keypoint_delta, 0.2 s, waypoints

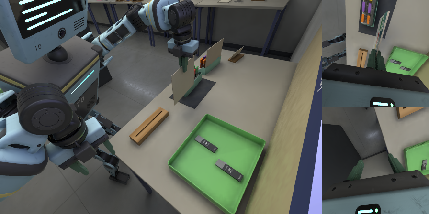R -222 362 170, 0 100 -1, 75 1 66, 70. L 52 352 557, 1 100 2, 79 0 -62, 2. Base. Camera 582, -10 72 69, 99 13 0

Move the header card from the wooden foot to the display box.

R500500500 L526499542508500497501500502 B500500500
